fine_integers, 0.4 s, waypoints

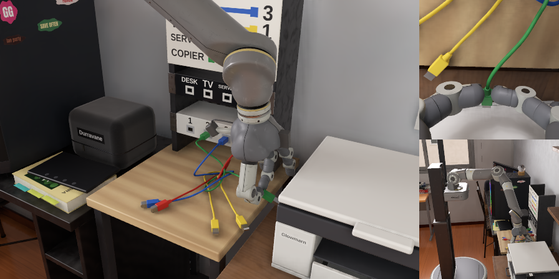R 573 -445 48, 16 -6 -99, 99 8 15, 7, tips 0 -18 158, 30 94 176, 0 12 161, -30 94 177. Camera -58 -725 495, 76 49 -44, 54 -84 0
57299,-44473,4818,20311,21813,903,667,0,-1758,15809,3034,9432,17636,0,1239,16059,-3034,9369,17660

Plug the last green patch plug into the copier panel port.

57171,-44181,6103,19459,22429,464,0,0,-1069,15402,3034,9436,17657,0,236,15456,-3034,9397,17691
